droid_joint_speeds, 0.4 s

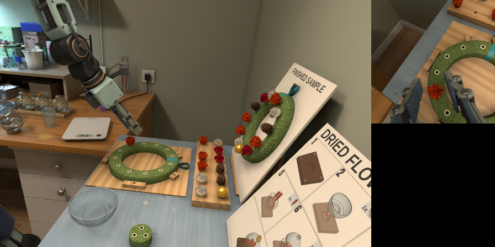R joints -30 27 -20 138 -37 -23 -149, 485 125 81, 52 22 -83, 39 -92 0, 40. Torso joints 395. Camera 415 -603 410, 30 87 -40, 95 -29 7

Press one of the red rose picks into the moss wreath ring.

[0.89, 0.05, 0.68, -0.59, -1.26, 0.39, 0.94, 0.71, 0.000]
